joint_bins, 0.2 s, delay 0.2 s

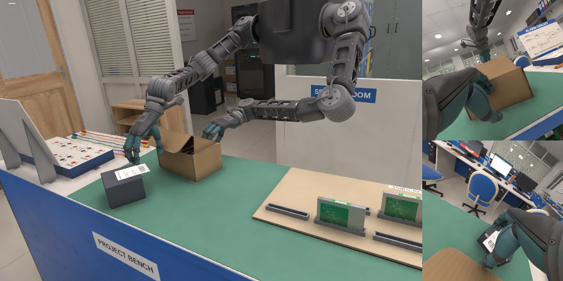R joints 65 2 -59 41 36 -49 28, 764 -19 121, 7 8 -99, 98 19 8, 79, tips 15 0 125, 21 94 125, 4 94 125, -13 95 121. L joints 39 17 -90 100 146 83 -73, 487 -60 59, 59 -15 -79, -80 -16 -57, 51, tips 15 -14 125, 21 -79 126, 4 -80 125, -13 -80 122. Torso joints 382. Base. Camera 1102 745 465, -57 -74 -36, -76 64 -10

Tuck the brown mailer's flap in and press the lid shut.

125 133 128 139 129 119 131 213 128 127 128 128 128 128 128 128 128 128 128 128 128 128 128 128 128 128 128 134 128 128 128 128 128 128 128 128 128 128 128 128 128 128 128 128
